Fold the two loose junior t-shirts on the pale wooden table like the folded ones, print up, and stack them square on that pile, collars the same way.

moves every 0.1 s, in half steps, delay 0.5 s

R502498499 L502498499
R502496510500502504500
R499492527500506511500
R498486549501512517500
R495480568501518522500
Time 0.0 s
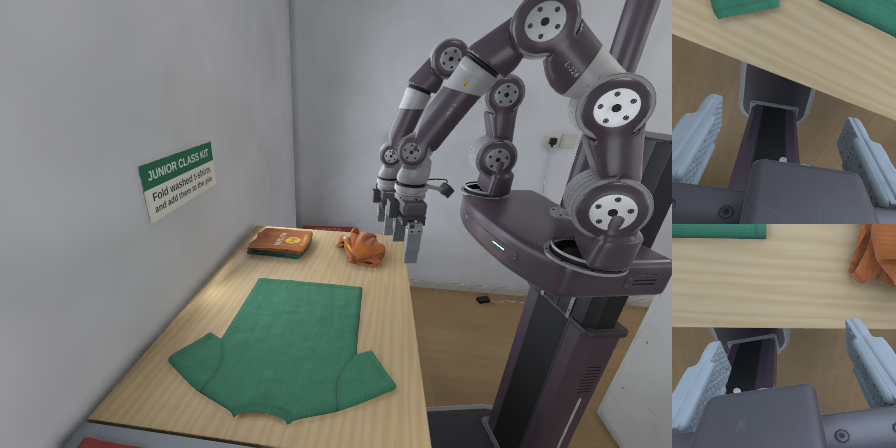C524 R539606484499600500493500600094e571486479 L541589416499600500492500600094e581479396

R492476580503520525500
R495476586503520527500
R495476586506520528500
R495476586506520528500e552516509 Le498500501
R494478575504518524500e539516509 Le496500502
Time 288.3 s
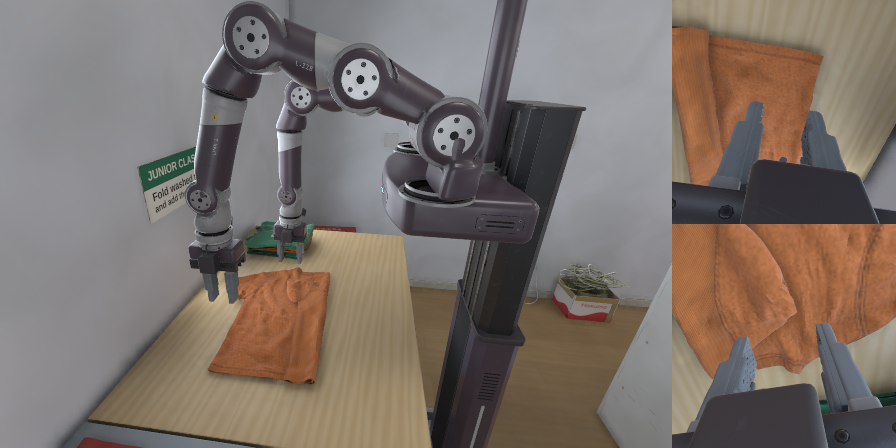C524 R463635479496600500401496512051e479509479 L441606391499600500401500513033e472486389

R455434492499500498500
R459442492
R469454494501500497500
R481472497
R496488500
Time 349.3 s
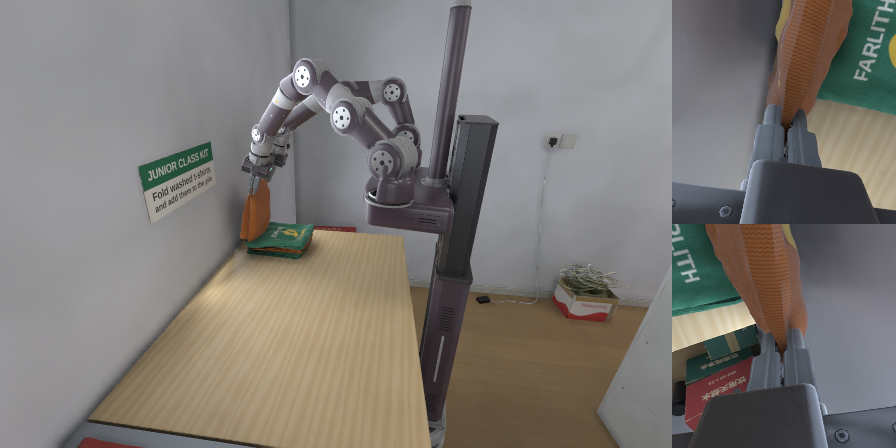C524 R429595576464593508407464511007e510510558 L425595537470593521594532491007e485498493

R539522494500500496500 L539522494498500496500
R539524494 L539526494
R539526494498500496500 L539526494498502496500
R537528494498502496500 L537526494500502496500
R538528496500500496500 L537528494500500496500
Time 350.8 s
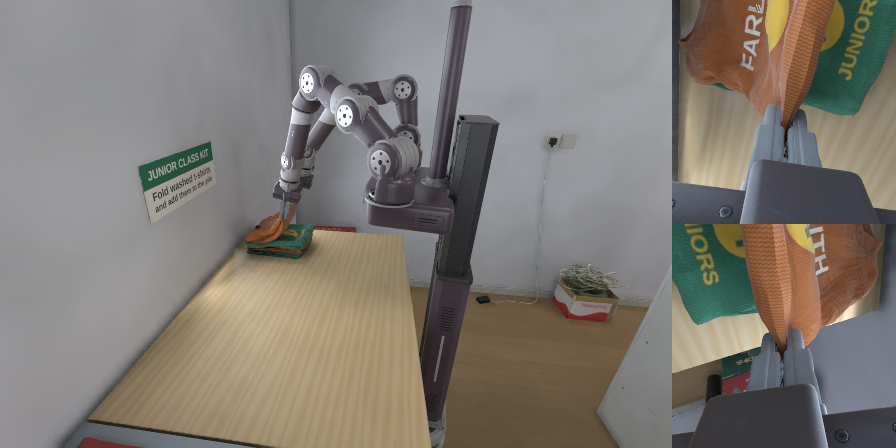C524 R458619573473596507404473511007e519512557 L453619533480596518597522490007e488502500

R516520497499500498500 L519518498499500498500
R510508498 L512510497
hold
R502498499
hold
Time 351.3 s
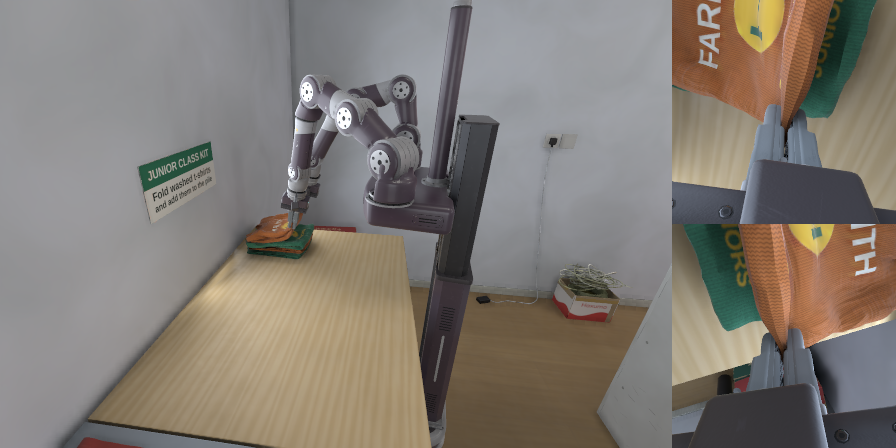C524 R466628572477597506403477512007e519516558 L461628532484597516598518489007e488507504

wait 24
R505502498 L505504498
R510508498501500497500 L509510496
R514514498 L514516496
R514518498501502497500 L515518495497502499500
R514518498 L514516496
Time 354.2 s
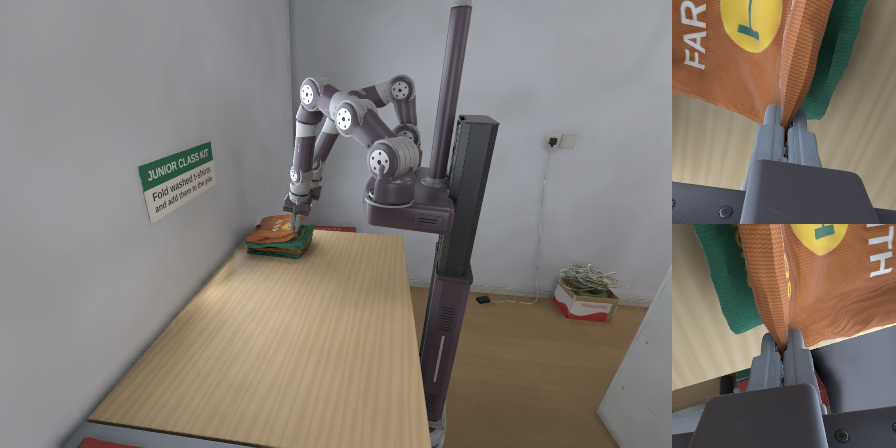C524 R467630572477597506403477512007e518518558 L462630532484597516598518489007e488509506

R510512498 L512512497
R505504498 L507506497
R504500498
hold
hold
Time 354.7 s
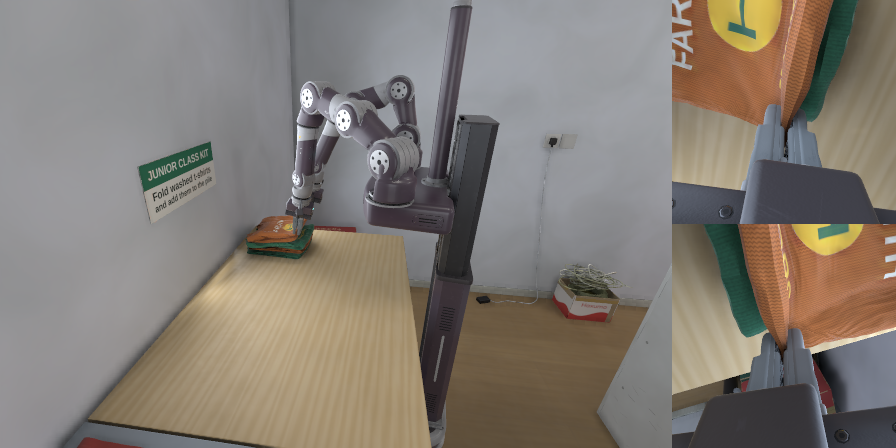C524 R470634571479598506403479512007e518519558 L465634532485598516598517488007e487512507

hold
R505496498500500500512 L507496497502498499512
R512496497498500501532 L514494496502498499531
R521494497 L521492497502500499500
R524492496500500500511 L523492496502500499512
R526488495 L524488496
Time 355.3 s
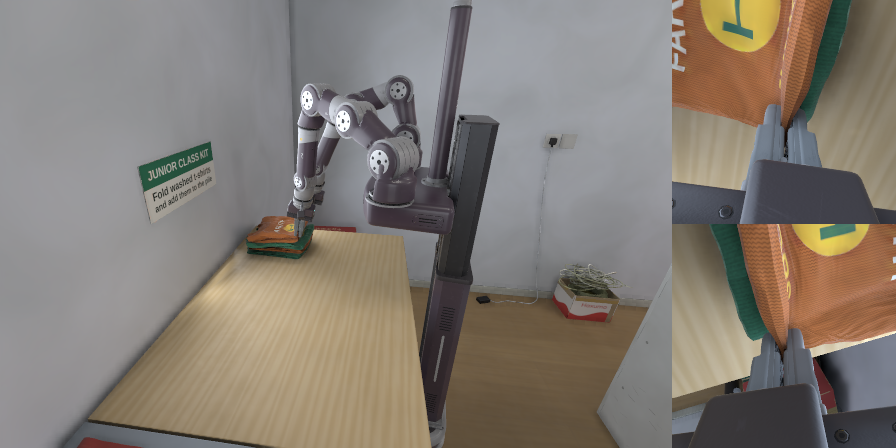C524 R470636571479598506403479512007e518520558 L466636532485598516598517488007e488513508

R522484495 L523484496
R516480497e504478500 L516480497e509492500
R512476497e500474500 L512478497e505490498
R507474497e502474499 L508474499e511480491
R507474497e505476498 L508472499e512476488
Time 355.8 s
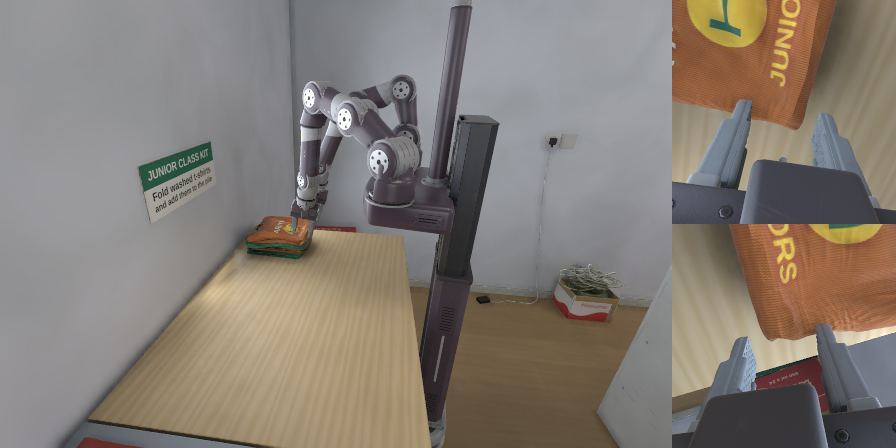C524 R475634571479598505403478512050e520518558 L470634531485598517598517489050e489512508

R508472499 L508472499e510476489
R508472499 L508472499e507476492
R508476499 L509474496499502498500
R505474498 L507474497
R507474497 L505474498
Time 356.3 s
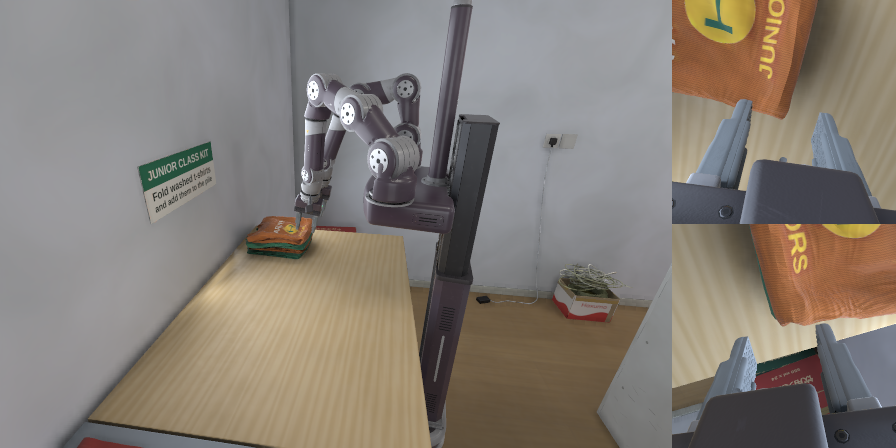C524 R478629570479598506403478512050e522512558 L473629531485597517598516489050e492507508

R507472497 L508474499
R508474499 L508474499
R506474499 L508474499
R504478498 L506478499
R503484497 L504484498
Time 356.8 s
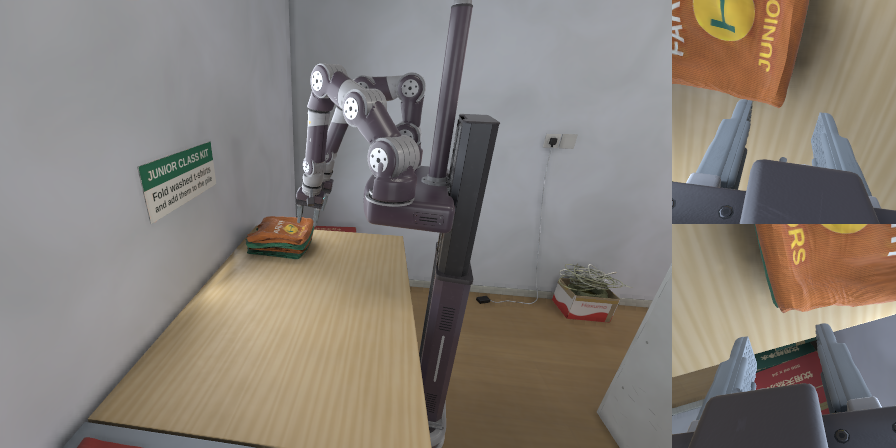C524 R479622570479598506403478512050e525507557 L475622530486598517598516488050e495500505

R503492497e494490501 Le505496496
hold
L502498499
hold
R504498498
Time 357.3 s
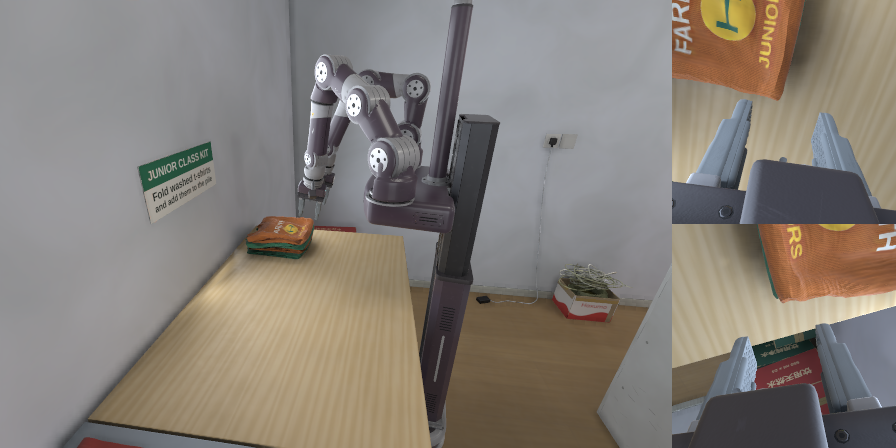C524 R481616570479598506403478512050e529502556 L476616530486598517598516488050e498495503

hold
R504492498 L506494493
R507484501502500499500 L509486485
R512474501502500499504 L514474472500500500504
R517464503e511466500 L519462461e522466466
